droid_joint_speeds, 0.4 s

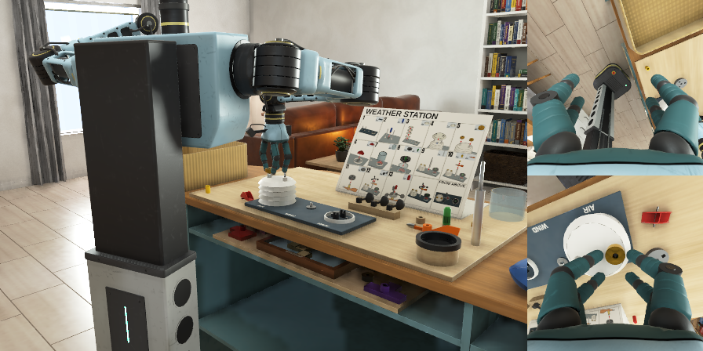R joints 80 26 -91 101 -100 86 -159, 433 -46 983, 0 0 -100, 58 81 -1, 30, tips 18 -23 131, 19 23 131, -19 23 131, -19 -23 131. L joints 98 84 -73 119 -77 111 -5, 369 356 1187, 0 0 -100, 73 -68 0, 94, tips 19 55 131, 19 -55 131, -19 -55 131, -19 55 131. Torso joints 788. Base. Camera -804 -668 1292, 86 46 -23, 47 -88 -2

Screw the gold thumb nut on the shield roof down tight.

[0.00, 0.00, 0.00, 0.00, 0.00, 0.01, 0.02, 0.94, 0.000, 0.026, -0.010, 0.000, -0.036, -0.015, 0.000, -0.038, -0.015, 0.000, 0.038, -0.015, 0.00, 0.00, 0.00, 0.00, 0.00, 0.00, 0.00, 0.15, 0.000, 0.000, 0.000, 0.000, 0.000, 0.000, 0.000, 0.000, 0.000, 0.000, 0.000, 0.000, 0.000, 0.000, 0.000, 0.000]
